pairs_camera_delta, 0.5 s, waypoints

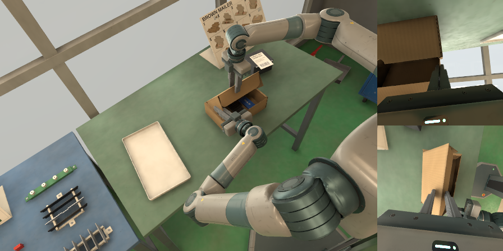R 203 -170 1108, 11 55 83, 52 67 -52, 31. L 133 -79 1152, -49 -48 73, -83 52 -22, 3. Base. Camera 1869, -13 -57 -81

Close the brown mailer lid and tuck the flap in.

R: position x=-2 y=+2 z=+12 rotation rx=+5.0 ry=-3.1 rz=+1.2 grip=-3 | L: position x=+1 y=-2 z=-2 rotation rx=+0.1 ry=+0.7 rz=+0.1 grip=+14 | base forward=+0 left=+0 turn_left=+0.0
